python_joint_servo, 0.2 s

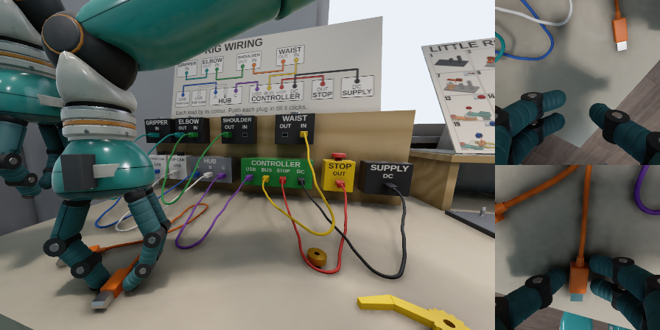R joints 136 13 -101 87 116 -67 172, 354 148 17, -10 -5 -99, 18 -98 3, 20, tips 0 -19 145, 12 18 146, -12 19 146. L joints 107 92 -73 124 98 -90 72, 424 301 102, 1 10 -99, -97 -25 -3, 21, tips 0 19 145, 12 -18 146, -12 -19 146. Torso joints 384. Base. Head 0 9. Camera 188 0 166, 99 0 -16, 0 -100 0
right.servo_j([2.367, 0.222, -1.755, 1.519, 2.029, -1.161, 3.009])
right.gripper.move(0.020)
right.move_thumb(0.000, -0.019, 0.145)
right.move_index(0.012, 0.018, 0.146)
right.move_middle(-0.012, 0.019, 0.146)
left.servo_j([1.865, 1.600, -1.275, 2.169, 1.712, -1.574, 1.262])
left.gripper.move(0.021)
left.move_thumb(0.000, 0.019, 0.145)
left.move_index(0.012, -0.018, 0.146)
left.move_middle(-0.012, -0.019, 0.146)
torso.move(0.384)
base.move(0.000, 0.000, 0.000)
head.move(0.001, 0.161)

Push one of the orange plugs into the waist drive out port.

right.servo_j([2.364, 0.221, -1.767, 1.516, 2.034, -1.150, 3.016])
right.gripper.move(0.022)
right.move_thumb(0.000, -0.020, 0.145)
right.move_index(0.012, 0.019, 0.147)
left.servo_j([1.861, 1.598, -1.277, 2.167, 1.709, -1.572, 1.260])
left.move_index(0.012, -0.019, 0.147)
left.move_middle(-0.012, -0.019, 0.147)
torso.move(0.385)
